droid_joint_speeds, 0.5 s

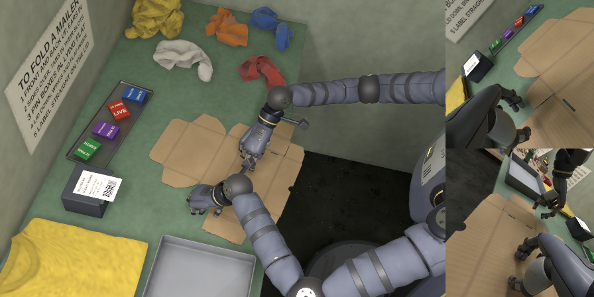R joints 44 21 -50 82 66 -69 -37, 548 -32 17, 1 -1 -100, 23 97 -1, 35, tips 15 21 124, 23 71 124, 6 71 125, -10 40 67, -21 39 60. L joints 54 38 -63 88 43 -67 40, 611 192 30, -11 1 -99, -99 11 11, 36, tips 15 -21 124, 24 -72 126, 6 -72 125, -10 -40 67, -21 -39 59. Torso joints 690. Base. Camera 397 848 1246, 17 -58 -80, -92 -38 7

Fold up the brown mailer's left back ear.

[0.00, 0.00, 0.00, 0.00, 0.00, 0.00, 0.00, 0.60, 0.000, 0.000, 0.000, 0.002, 0.004, 0.003, 0.000, 0.002, 0.000, 0.000, 0.000, 0.000, 0.000, 0.000, 0.000, -0.01, -0.06, -0.02, -0.10, -0.02, 0.03, -0.02, 0.62, 0.000, 0.000, 0.000, 0.000, 0.000, 0.000, 0.000, 0.000, 0.000, 0.000, 0.000, 0.000, 0.000, 0.000, 0.000, 0.000, 0.000, 0.000, 0.000]
